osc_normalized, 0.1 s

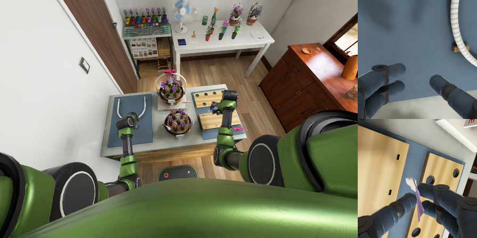R 543 -335 171, 49 21 -84, 76 36 54, 2, tips 0 -9 145, 12 8 147, -12 10 146. L 526 266 107, 15 2 -99, 98 -15 15, 28, tips 0 23 146, 12 -22 147, -12 -22 147. Base. Camera 96 -9 963, 45 -6 -89, -13 -99 0

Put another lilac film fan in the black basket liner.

[0.004, 0.081, 0.037, -0.005, 0.007, 0.175, 1.00, 0.000, 0.000, 0.000, 0.000, 0.000, 0.000, 0.000, 0.000, 0.000, 0.000, 0.000, 0.000, 0.000, 0.000, 0.000, 0.56, 0.000, 0.000, 0.000, 0.000, 0.000, 0.000, 0.000, 0.000, 0.000, 0.000, 0.000, 0.000]
